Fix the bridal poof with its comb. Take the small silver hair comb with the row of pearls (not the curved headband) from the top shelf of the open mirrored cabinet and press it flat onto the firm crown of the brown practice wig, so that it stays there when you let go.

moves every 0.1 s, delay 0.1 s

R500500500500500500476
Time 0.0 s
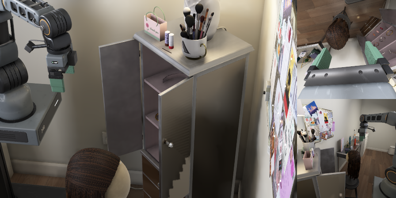C535 R432705570500600499515501599094e373663632

R502502505500504502500
R505506513501509505500
R510511522503516509500
R515516529505522513500
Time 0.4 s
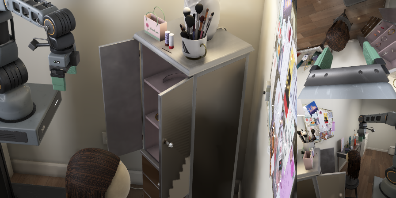C535 R433707574496600500523501597081e373663632

R519519533506525514500
R520518533507526514500
R521518533509526513500
R524518531511526512500
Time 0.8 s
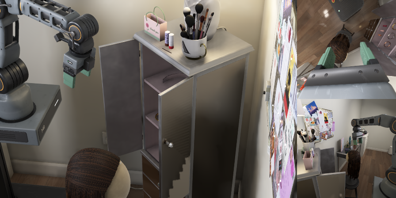C535 R441715588478597514556501583070e380664629

R526518530512526511500
R526518529512526510500
R528518528513527508500
R529518527514527507500
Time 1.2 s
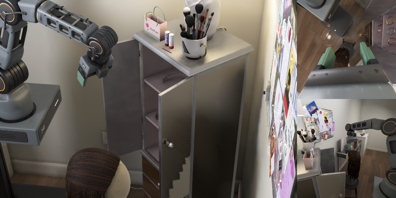C535 R451722601473588538583501556070e391667624

R531519525515526505500
R532519524516526504500
R532519523516527503500
R533519522516527501500
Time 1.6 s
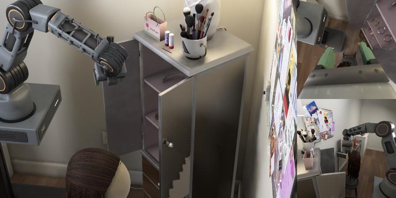C535 R463730612485576564597501522070e399671621

R534519521516527499500
R535519519516527498500
R535518518516527497500
R535519517515527495500
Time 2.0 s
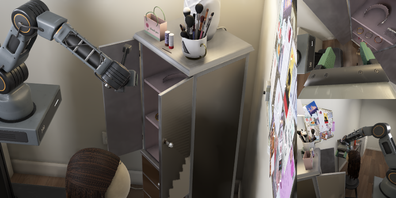C535 R477738621512559580599501485070e403674619

R535519516514527494500
R537519514514527492500
R540519513514528490500
R542520512513528490500
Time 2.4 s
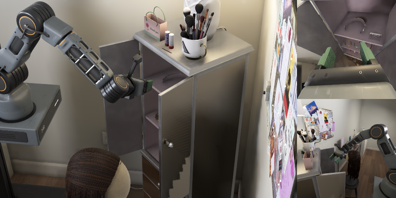C535 R492746629547539580586500449070e407676619

R545520510511527489500
R548520508510527488500
R545519506508525489500
R536515504505521491500
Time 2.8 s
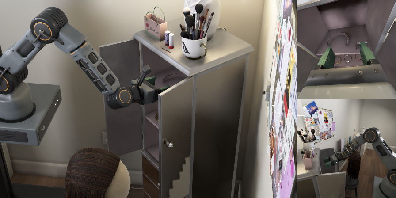C535 R511755634577517561562501422070e416682621

R523509502503514493500
R510504500
hold
hold
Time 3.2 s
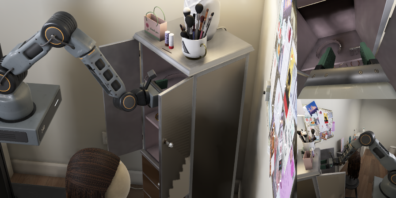C535 R519758635587509549549500413070e423688624

hold
R500500499
hold
R500499499
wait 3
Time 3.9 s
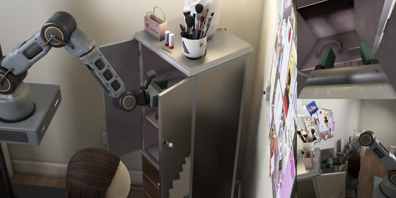C535 R519758635587509549549500413070e423688624

R505504500499500503500
R511508501497500506500
R516512502495500509500
R519514502494500511500
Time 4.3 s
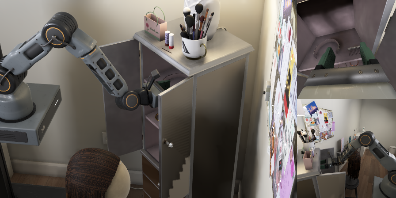C535 R522760635586515548549500413070e424688625

R521516502494500512500
R521516502494500513500
R521516502493500513500
R520514502493500512500
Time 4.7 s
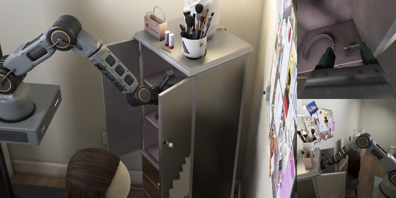C535 R530767636582534546549501413070e427692626

R517513501495500510500
R514510501496500508500
R508506500
hold
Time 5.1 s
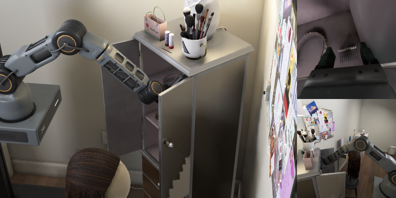C535 R537771637576548543549500413070e431697627

hold
R506503504499500502500
R512506508499500503500
R513507508499500502500
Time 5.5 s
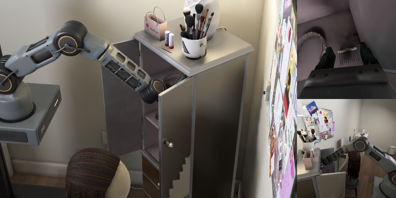C535 R539772638576550542549500413070e432698628

R509507505499501501500
R505506502
R503507501500500501500
R501506500
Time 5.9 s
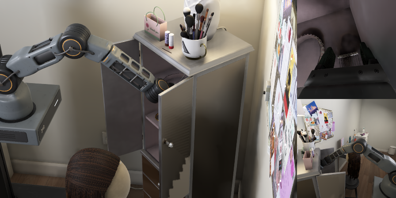C535 R542774640575551541548499412069e434702629

hold
hold
R501506500501500501483
hold
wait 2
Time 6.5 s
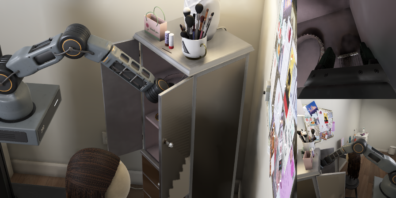C535 R542774640576551541548499412069e434702629

hold
hold
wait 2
R499506502501499501490
hold
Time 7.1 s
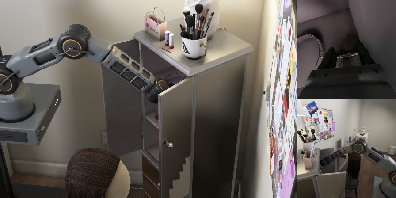C535 R542774640576551541548499412059e435702629

hold
hold
hold
hold
R498501501
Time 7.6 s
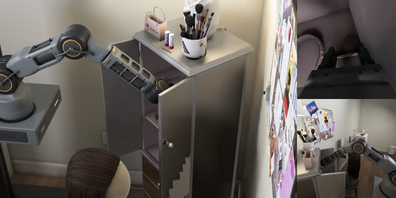C535 R542774640576551541548499413059e435702629

R494497500501500501500
R489493496501500499500
R483490493501500498500
R476492491502500497500
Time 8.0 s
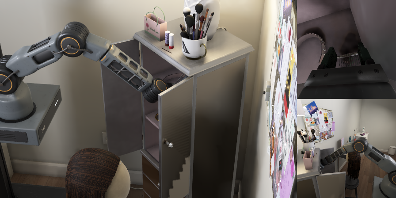C535 R539773639576550542548500413059e433700629

R469494490502500496500
R460495488502500496500
R454494487502500497500
R452487488501501498500
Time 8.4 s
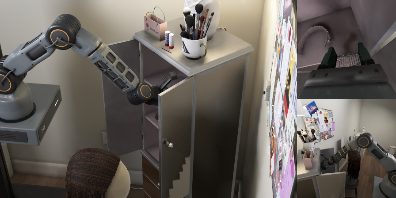C535 R525770634578545543548500412059e426691626

R454479489500502500500
R457471491500504501500
R460466491500506501500
R463463491499508501500
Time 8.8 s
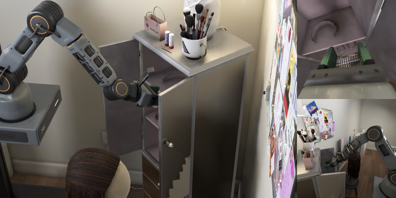C535 R506761629581544540544500410059e413678625

R464462490499509501500
R463466486500510501500
R461471481500511502500
R461480473500512502500
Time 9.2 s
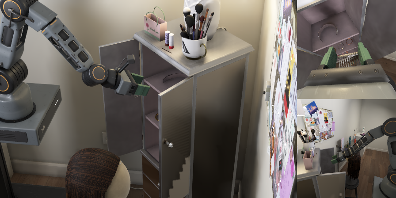C535 R491746623585545528531500405059e392667630

R461487466500513502500
R462491461500513502500
R464493458499512502500
R467494456499512501500
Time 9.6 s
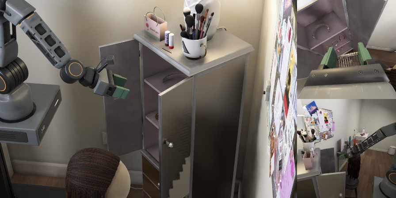C535 R475740609587547512514500401059e375663634

R470495454500512501500
R471495452500511502500
R473496450500511502500
R475496449500511501500
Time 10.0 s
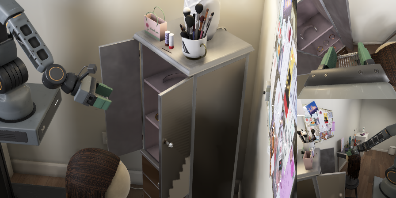C535 R462738589587549499498500400059e369662636

R477497448500511501500
R478498447500511501500
R480499446500511502500
R482499445500511502500
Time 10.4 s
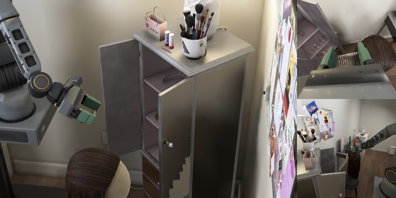C535 R453737568586550486483500401059e371662632

R483499447500510501500
R486499454500509501500
R491499466500507501500
R496499481
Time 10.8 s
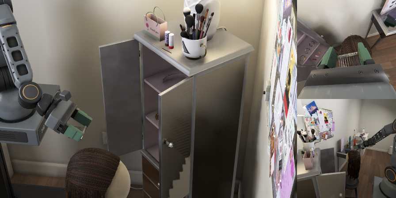C535 R447737548582551475471500404059e374664624

R498500493
hold
R500500500
hold
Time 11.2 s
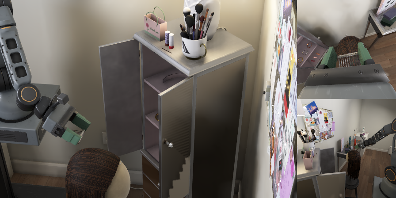C535 R447737545581552473469500405059e375664622

hold
R507507495500496500500
R513513490500492500500
R515518489500492500500
R513518492500495500500
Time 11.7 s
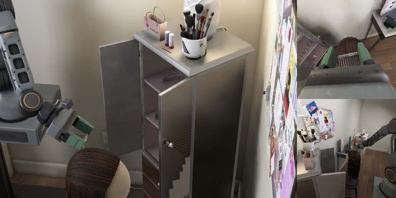C535 R450741542583552479475500403059e377666617

R509515497
R506513498
R502509499
R501508500
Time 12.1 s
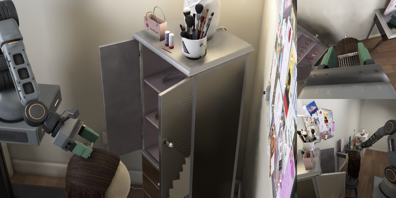C535 R454747541584552482478500402059e381669610

R500507500
R500507500
hold
R500502500
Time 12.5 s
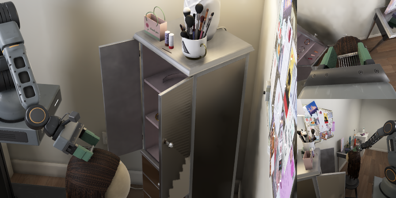C535 R454750541584552482478500402059e382670608

hold
hold
R500503500
R500506500
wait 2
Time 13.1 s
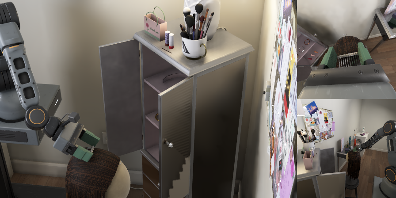C535 R454750541584551482479500402059e382670608

hold
R501503500500500501524
R501502500
hold
hold
